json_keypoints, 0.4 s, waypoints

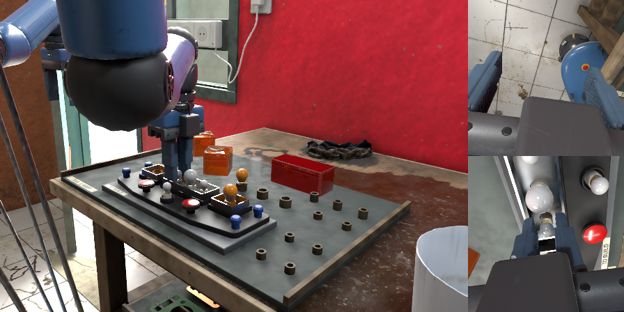R 371 0 64, 0 0 -100, -100 9 0, 22. L 405 444 146, 0 0 -100, 0 -100 0, 94. Base. Camera -122 -510 320, 76 58 -30, 61 -79 3
{"right": {"points": [371.0, 0.5, 184.3, 392.1, -1.4, 64.3, 350.2, 2.2, 64.3]}, "left": {"points": [405.5, 443.6, 265.7, 405.5, 386.6, 145.7, 405.5, 500.6, 145.8]}, "base": [0.0, 0.0, 0.000]}

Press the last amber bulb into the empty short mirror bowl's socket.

{"right": {"points": [371.1, 0.0, 189.8, 392.2, -1.7, 69.9, 350.2, 1.9, 69.8]}, "left": {"points": [405.4, 443.6, 265.5, 405.4, 386.6, 145.5, 405.4, 500.6, 145.5]}}
